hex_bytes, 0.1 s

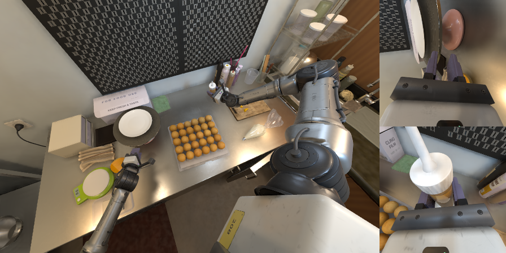R 140 591 594, -61 29 74, 67 -31 68, 36. L -288 668 214, -11 47 88, 6 88 -46, 24. Base. Head -52 61. Camera 1641, 0 87 49, 100 0 0

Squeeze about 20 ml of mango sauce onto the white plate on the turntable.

8C177285583584B7389FF800800800800800800BF7800800800800800
